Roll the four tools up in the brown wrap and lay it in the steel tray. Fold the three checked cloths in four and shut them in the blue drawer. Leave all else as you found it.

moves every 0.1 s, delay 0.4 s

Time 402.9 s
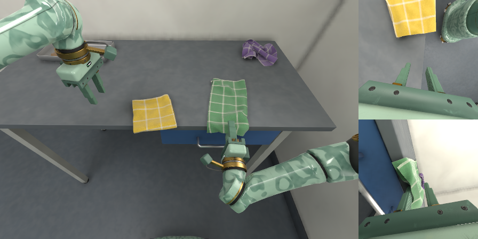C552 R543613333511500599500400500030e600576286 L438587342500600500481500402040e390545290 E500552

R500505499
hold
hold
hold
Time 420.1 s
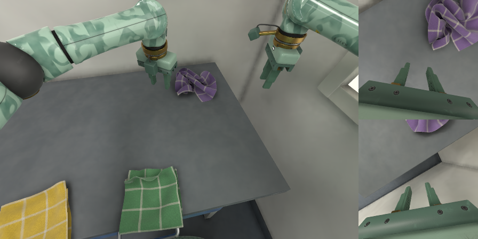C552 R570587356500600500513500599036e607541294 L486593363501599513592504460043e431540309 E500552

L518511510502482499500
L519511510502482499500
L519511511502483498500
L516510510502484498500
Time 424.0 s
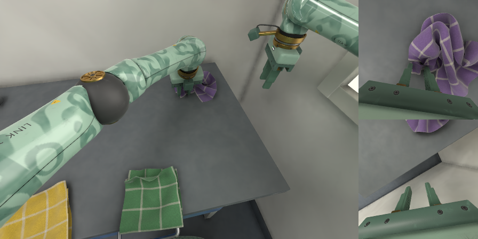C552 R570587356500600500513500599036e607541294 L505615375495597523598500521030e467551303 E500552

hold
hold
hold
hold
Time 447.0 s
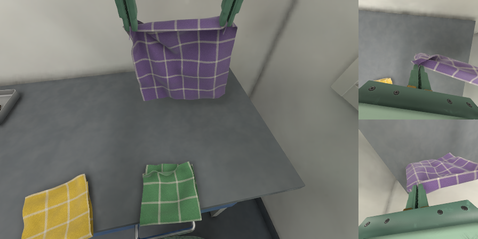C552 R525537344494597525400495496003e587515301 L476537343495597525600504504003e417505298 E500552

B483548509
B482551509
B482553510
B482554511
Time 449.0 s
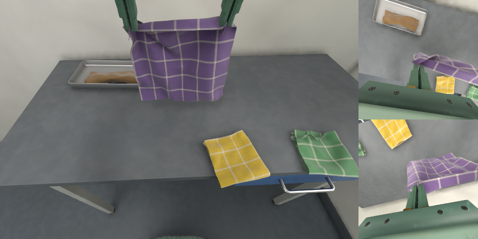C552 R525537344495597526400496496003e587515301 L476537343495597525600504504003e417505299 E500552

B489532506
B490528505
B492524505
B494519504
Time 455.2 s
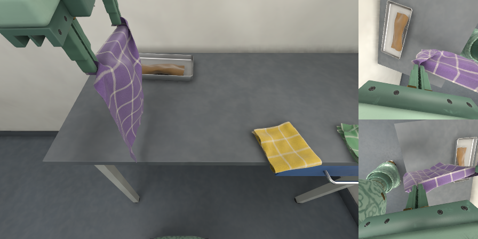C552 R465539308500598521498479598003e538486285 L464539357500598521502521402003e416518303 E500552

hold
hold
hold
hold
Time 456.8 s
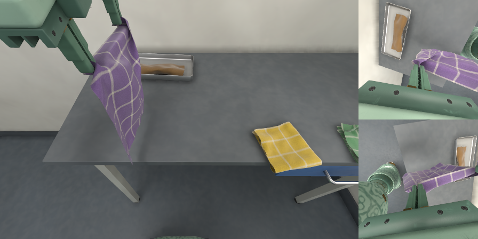C552 R465539308500598521500479598003e537486285 L464539357500598521500521402003e416518303 E500552

R513514500 L513513500
R519518501499500500500 L519518500499500500500
R521518500498500500500 L521519500
R521518499498500500500 L522518499498500500500
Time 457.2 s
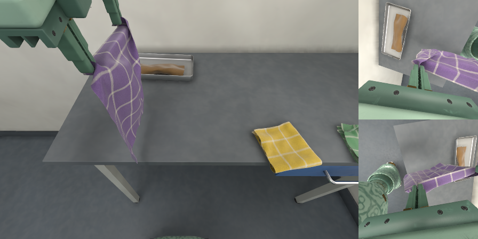C552 R465539308500598521500479598003e537486285 L464539357500598521501521402003e416518303 E500552

R521517499498500500500 L521517499498500500500
R522517499497500500500 L522517499498500500500
R522517499497501500500 L522517499498501500500
R522517499497501500500 L522517499497501500500
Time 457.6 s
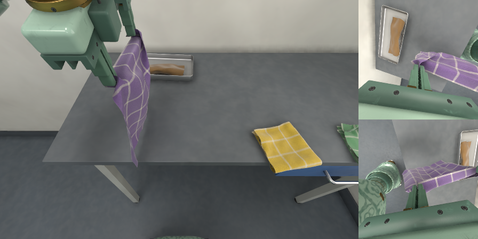C552 R472547308500598520500480598003e544488289 L472547357500598520501520402003e420522305 E500552

R521517499497500500500 L522517499497500500500
R521518500497500499500 L522517499498500500500
R521518500497500499500 L521518499498500500500
R521518499497500500500 L521518499498500499500
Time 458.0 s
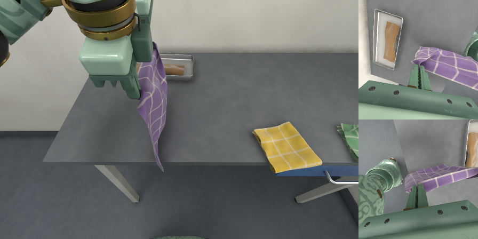C552 R481554308499599516500484599003e553490293 L481554357500599516500516401003e426526307 E500552

R520519499497500500500 L521519499497500499500
R520519499497500500500 L520518499
R520519499497501500500 L520519499498500500500e521513501
R520519499497501500500 L520519498498501500500e521515500
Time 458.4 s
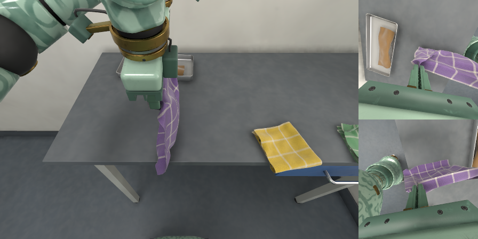C552 R490562308500599512500488599003e561494296 L490562357500599512500512401003e435529309 E500552

R519520499497500499500 L520519499497501500500
R519520499497500499500 L519519499
R519520499498500500500 L519520499498500500500
R519520499498500500500 L519519499498500500500
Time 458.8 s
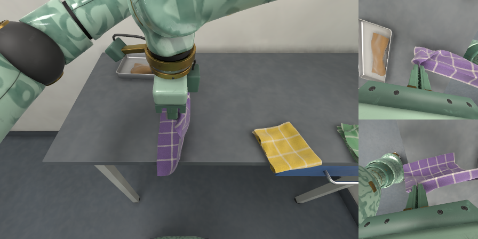C552 R498570307499600508501492600003e569499298 L499570357500600508500508400003e443534309 E500552

R520520499497500500500 L520519499497500500500
R519520499497500500500 L519519499
R519519499498500500500 L519519499498500500500
R518519499 L518519499
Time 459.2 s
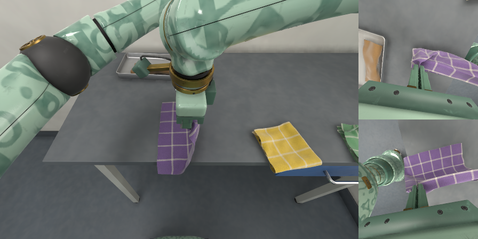C552 R506579307500600504500496600003e576505300 L507579356500600504499504400003e452539308 E500552

R517518500499501499500 L518518499
R516516500 L516515500
R514515500 L514514500
R512513500 L512512500
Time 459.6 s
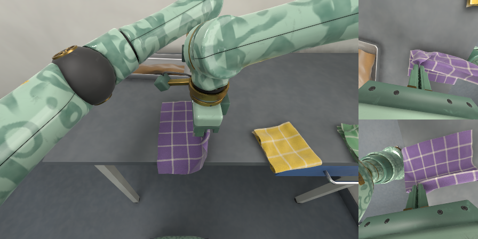C552 R514587307500600501500499600003e584511301 L515587356500600500499500400003e462541306 E500552

R510511499 L511510500
R506506499 L506506500
L502501500
hold
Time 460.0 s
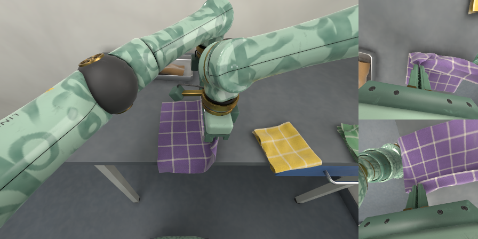C552 R521594307500600500501500600003e589516300 L521594356500600499499499400003e473542302 E500552

hold
hold
hold
hold
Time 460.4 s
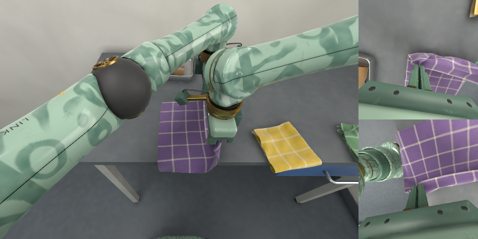C552 R523596307500600500501500600003e591518300 L523596356500600500499500400003e479542299 E500552

R493496499 L493497499e482500509
R486493498 L486494499e468502516
R480492498 L479493498e462504516
R478494497 L477494497
R477497497 L476497497
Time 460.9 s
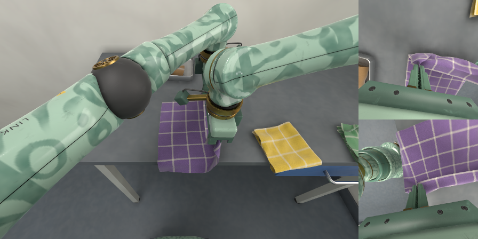C552 R523596307500600500501500600003e591518300 L523596356500600500499500400003e479542299 E500552

R477500497500499501500 L476501497
R477504498 L476504497
R478507498 L477507497
R478509498 L478509498
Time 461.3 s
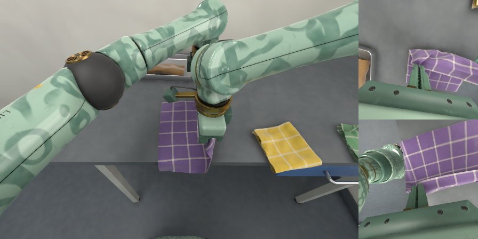C552 R516594306501600500501500600003e585516302 L516594356500600501499501400003e464543305 E500552

R479511497 L479511498
R480512497 L480512498
R481512498 L481513498499499500500
R483512498 L482512498
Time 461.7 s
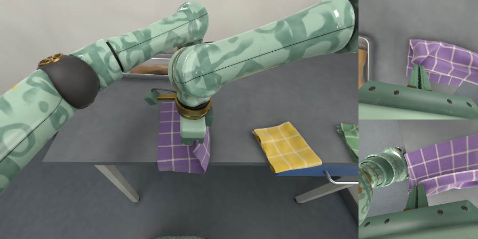C552 R506595306500600500500500600003e575517305 L506595355500600501499501400003e451546308 E500552

R485512498 L483511498
R486510499500499500500 L485510498
R487510499 L487510498
R488509499 L488509498
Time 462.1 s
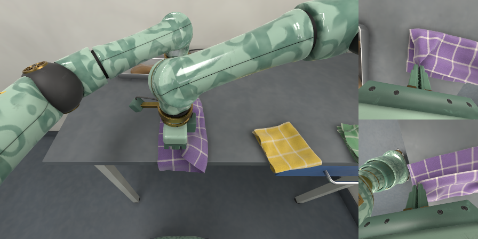C552 R498600305500600500501500600003e566520307 L498600354500600500500500400003e443550308 E500552

R490508499 L490508499
R494504498 L494505499
hold
hold
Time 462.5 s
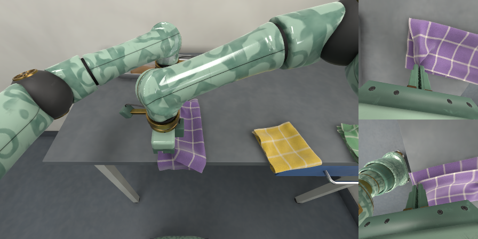C552 R492605305500600499499501600003e560524308 L491605354500600500500500400003e436553308 E500552

hold
hold
R499501498 L499500498
R497502496 L497501495
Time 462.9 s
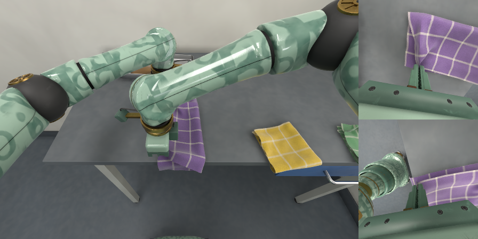C552 R489607304500600500499500600003e557526308 L489607354500600500500500400003e434555307 E500552

R496503495 L496503494
R496502495 L496503495
R497502495 L497502495
R498502495 L497502495
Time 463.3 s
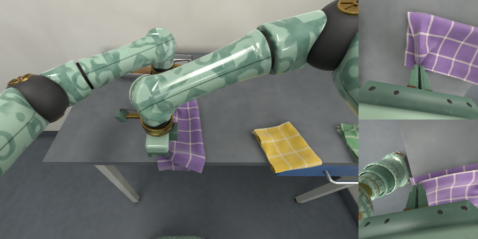C552 R489607304500600500499500600003e557526308 L488607353500600500500500400003e434555307 E500552

R497502495 L497502495
R497502496 L498502496
R498501497 L499501497
hold
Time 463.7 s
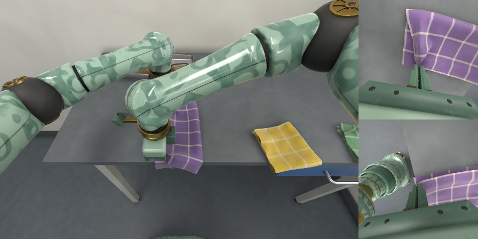C552 R487609302500600500499500600003e555526308 L487609351500600500500500400003e431556306 E500552

hold
hold
hold
hold
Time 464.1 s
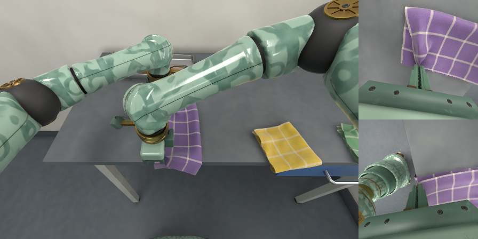C552 R486609301500600500499500600003e554527308 L486610350500600500500500400003e429557306 E500552

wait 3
R499500498500500500519 L499499501500500500519
R497499497500500500540 L499499503500500500540
R498498496500500500532 L499497503500500500522
R499495496500500500509 L500495503500500500507
R500490496 L500490503
R501484497 L500484502
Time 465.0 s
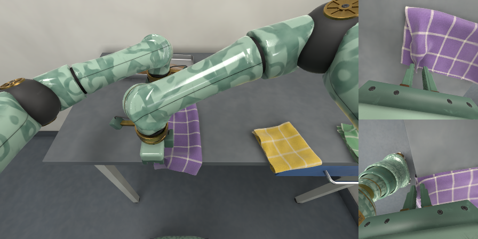C552 R486609300500600500499500600027e553527308 L486609350500600500500500400036e429557306 E500552

R503477498 L497477500
R506472499 L493472499
R508469500 L491469498
R507470501 L492470498
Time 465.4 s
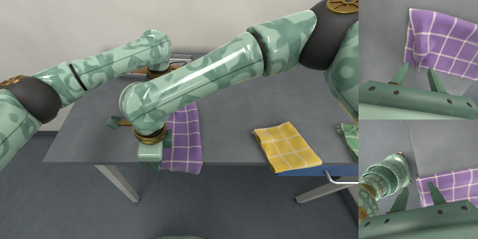C552 R486607299500600500499500600050e553525307 L486607352500600500500500400050e430555306 E500552

R504481501 L496481499
R502493499500500500500 L498493500
hold
hold
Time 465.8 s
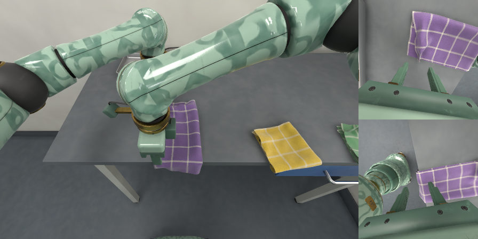C552 R488595299500600500500500600050e556518306 L483595352500600500500500400050e427549307 E500552

hold
hold
R518498501 L505507499500500500492
R536497503 L510515498500500500482
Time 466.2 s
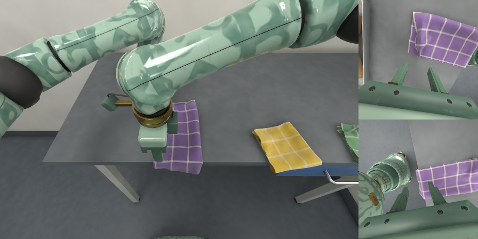C552 R489592299500600500500500600050e558514305 L482592352500600500500500400050e426546308 E500552

R547495504 L515520497
R549495504 L516521498501500500494
R549495503 L513521498
R549496503 L511521498
R550495503 L509520498
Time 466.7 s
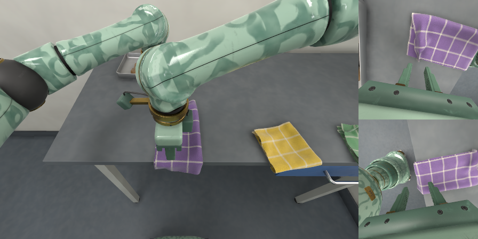C552 R498591300500600500500500600050e565514305 L485596351500600500500500400032e428548308 E500552

R551495504 L507518499
R550495504 L504516499
R550496504 L502515500
R548496503 L501513500
